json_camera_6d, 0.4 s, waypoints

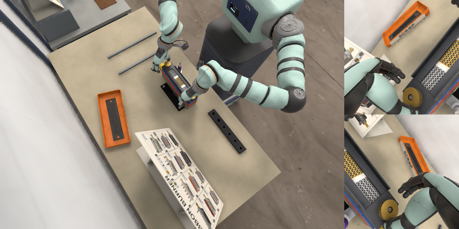R -43 -227 911, 13 18 98, -72 69 -3, 54, tips 12 4 104, 18 70 105, 3 71 105. L 74 -67 861, 16 22 96, 86 -50 -3, 55, tips 9 -3 104, 18 -71 106, 3 -71 105. Base. Camera 940, 2 -32 -95
{"right": {"position": [-0.043, -0.227, 0.911], "rotation": [0.679, 0.701, -0.218, -0.722, 0.691, -0.026], "gripper": 0.054, "thumb": [0.012, 0.004, 0.104], "index": [0.018, 0.070, 0.105], "middle": [0.003, 0.071, 0.105]}, "left": {"position": [0.074, -0.067, 0.861], "rotation": [-0.476, -0.838, 0.267, 0.865, -0.501, -0.031], "gripper": 0.055, "thumb": [0.009, -0.003, 0.104], "index": [0.018, -0.071, 0.106], "middle": [0.003, -0.071, 0.105]}, "base": [0.000, 0.000, 0.000]}

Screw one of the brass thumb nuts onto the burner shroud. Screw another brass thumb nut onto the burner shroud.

{"right": {"position": [-0.035, -0.215, 0.908], "rotation": [0.674, 0.706, -0.217, -0.726, 0.687, -0.023], "gripper": 0.039, "thumb": [0.017, 0.015, 0.104], "index": [0.018, 0.071, 0.105], "middle": [0.003, 0.071, 0.105]}, "left": {"position": [0.063, -0.056, 0.857], "rotation": [-0.477, -0.839, 0.264, 0.864, -0.502, -0.033], "gripper": 0.040, "thumb": [0.015, -0.018, 0.104], "index": [0.018, -0.071, 0.106], "middle": [0.003, -0.071, 0.105]}, "base": [0.000, 0.000, -0.001]}
